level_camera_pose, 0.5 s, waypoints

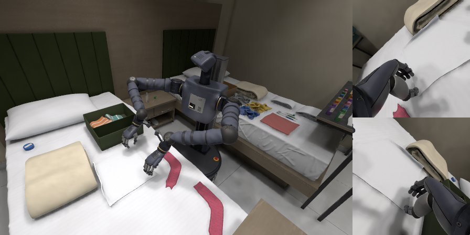R -249 802 827, 0 100 -3, -71 -2 -70, 34, tips 15 22 124, 21 71 125, 4 71 125, -12 72 121, -28 73 109. L -87 802 636, -2 100 -2, 78 3 63, 34, tips 15 -22 124, 21 -71 125, 4 -71 125, -12 -72 121, -27 -74 110. Base. Camera 1437, 4 56 83, 100 -7 0
R438701457500600497429498430034t500500500i500500500m500500500r500500500l500500500 L478701409498600498578503563034t500500500i500500500m500500500r500500500l500500500 B500500500

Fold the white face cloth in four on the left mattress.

R437711456501600498427499431034 L478711409498600499574502568034t500501500r500501500
